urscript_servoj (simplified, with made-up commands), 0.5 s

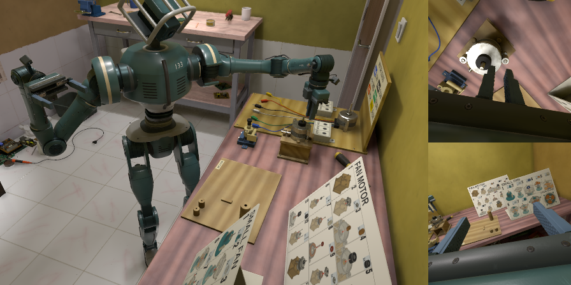R joints 2 42 75 139 -69 86 -1, 282 -352 380, 85 53 -7, 53 -85 -2, 110. L joints 79 71 -55 84 -96 113 87, 442 483 213, 1 -1 -100, 97 -24 1, 17. Torso joints 476. Base. Camera 1212 -329 804, -73 37 -57, 44 90 3
right: servoj([0.0321, 0.7371, 1.3165, 2.4212, -1.2026, 1.5087, -0.0255])
right: rq_move(0)
left: servoj([1.3786, 1.2405, -0.9668, 1.4670, -1.6722, 1.9727, 1.5219])
left: rq_move(216)
set_torso([0.476])
set_base([0.000, 0.000, 0.0000])

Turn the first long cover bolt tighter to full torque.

left: servoj([1.3005, 1.2160, -0.9500, 1.4474, -1.7168, 1.9074, 2.4838])
